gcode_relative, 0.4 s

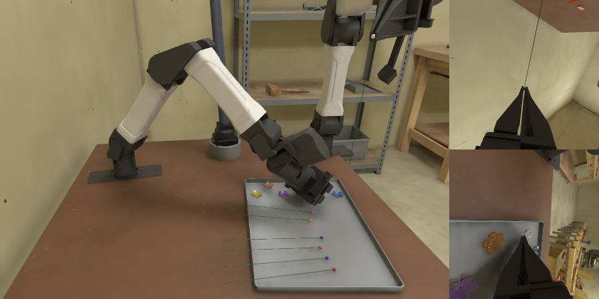R 258 174 18, -15 75 -64, -12 63 77, 1. L 474 109 401, 52 -85 -8, 85 52 2, 4. Camera 881 -198 449, -88 20 -43, 22 98 0

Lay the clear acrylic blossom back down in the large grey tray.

T1 G91 G1 X-0.6 Y-0.5 Z1.3 A-0.2 B0.1 C0.0 S0.0
T2 G91 G1 X-1.3 Y1.5 Z0.5 A-0.1 B-0.1 C-0.6 S0.0
